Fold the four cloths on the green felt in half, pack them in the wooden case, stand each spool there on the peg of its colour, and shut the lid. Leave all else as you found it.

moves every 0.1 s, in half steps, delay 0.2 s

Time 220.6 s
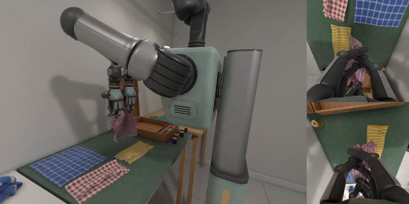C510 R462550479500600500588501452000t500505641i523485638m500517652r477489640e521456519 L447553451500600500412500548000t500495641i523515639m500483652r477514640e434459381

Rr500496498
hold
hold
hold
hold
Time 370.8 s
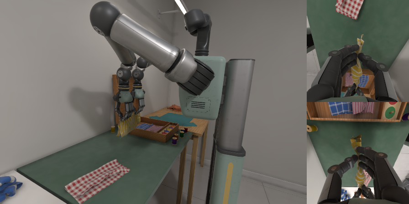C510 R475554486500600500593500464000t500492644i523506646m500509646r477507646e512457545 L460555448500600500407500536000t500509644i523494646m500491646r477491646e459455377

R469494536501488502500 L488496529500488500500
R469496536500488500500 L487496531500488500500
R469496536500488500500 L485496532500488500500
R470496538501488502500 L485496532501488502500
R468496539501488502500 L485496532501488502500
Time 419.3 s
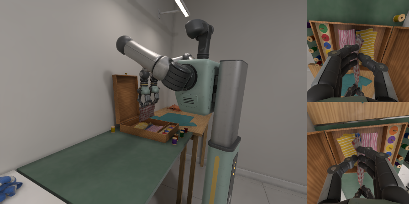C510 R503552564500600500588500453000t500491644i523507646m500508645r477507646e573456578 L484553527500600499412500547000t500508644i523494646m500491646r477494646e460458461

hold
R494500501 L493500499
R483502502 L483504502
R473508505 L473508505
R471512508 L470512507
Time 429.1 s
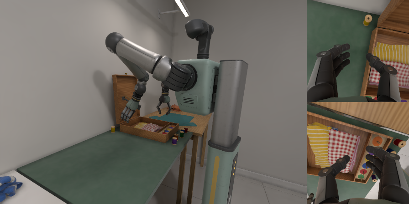C510 R527570552500600500599500487040t500470645i523528646m500528646r477528646e584467587 L457572502462590520542497591040t500530645i523472647m500472646r477472647e448462440

R505496497500494500500 L472506499511528512500e465558424
R505494497500494500500 L472506499511528512500e473550417
R505494497500492500500 L471506501511530512500e479554412
R505496497500492500500 L471508501512530514500e484562405
R505498497500494500500 L471508501512528514500e492562403
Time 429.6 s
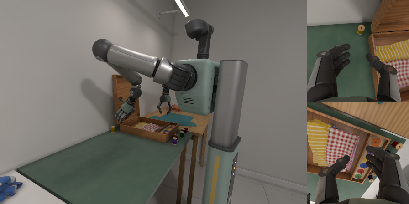C510 R528569551500600500600500494040t500470645i523528646m500528646r477528646e585466587 L449574502461584538564495577040t500530645i523472647m500472646r477472647e441473424

R505498497500494500500 L472508503511528512500e500562408
R506496499501494502500 L473508505511530512500e506562411
R506496499501494502500 L475508504510526511500
R504498498500494500500 L481506503509522509500
R504498498 L488504504508518507500
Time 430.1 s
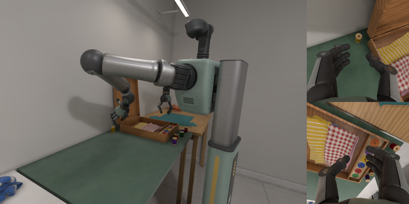C510 R529568551500600500600500500040t500470645i523528646m500528646r477528646e586466587 L441576504464575556583498556040t500530645i523472647m500472646r477472647e440489399

R504500500500498500500 L491504505505512506500
L495500503502506504500
hold
R502498499 L504498500
hold
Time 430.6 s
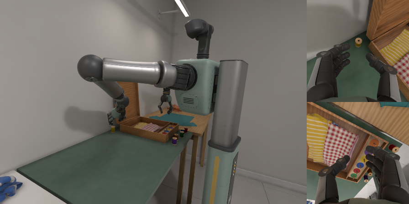C510 R530568551500600500600500504040t500470645i523528646m500528646r477528646e587466587 L437578505468570564589500545040t500530645i523472647m500472646r477472647e442494390

hold
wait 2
L504498500
hold
L503498501
hold
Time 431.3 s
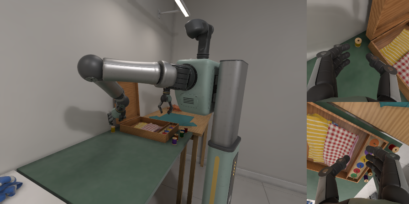C510 R530568551500600500600500503040t500470645i523528646m500528646r477528646e587466587 L438578505468570564590500544040t500530645i523472647m500472646r477472647e442494391

hold
L499504503500502500500
L496510509
L493516513500502500500
L490518516501504502500
L491520518
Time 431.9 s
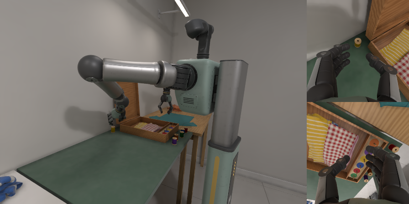C510 R530568551500600500600500503040t500470645i523528646m500528646r477528646e587466587 L437579506469570564590500544040t500530645i523472647m500472646r477472647e441494392

L491522518500504500500
L491520518
L491520518500504500500
L491518518
L492520520500502500500
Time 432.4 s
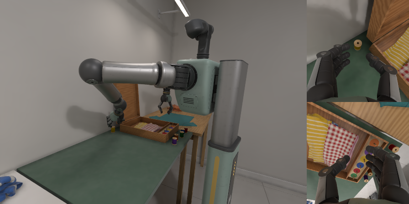C510 R530568551500600500600500503040t500470645i523528646m500528646r477528646e587466587 L434585511471570565591500541040t500530645i523472647m500472646r477472647e440497397

L492520520502504499500
L492520520
L491520518
L494520519
L494520519
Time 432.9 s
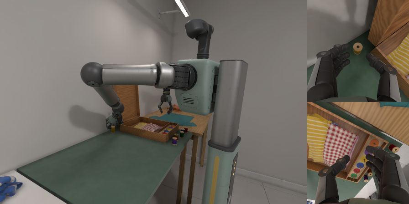C510 R530568551500600500600500503040t500470645i523528646m500528646r477528646e587466587 L431592517473570567593500538040t500530645i523472647m500472646r477472647e438501405

L494520519
L493516517
L497514515
L498510510
L499504507
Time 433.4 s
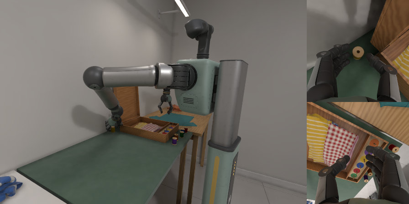C510 R530568551500600500600500503040t500470645i523528646m500528646r477528646e587466587 L429597522473570567593500538040t500530645i523472647m500472646r477472647e438503410

hold
L502500499
hold
hold
hold
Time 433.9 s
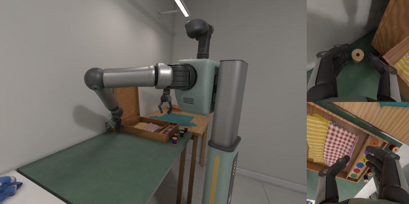C510 R530568551500600500600500503040t500470645i523528646m500528646r477528646e587466587 L428599524473569567593500538040t500530645i523472647m500472646r477472647e438505413

hold
L500498500
hold
hold
L501498497
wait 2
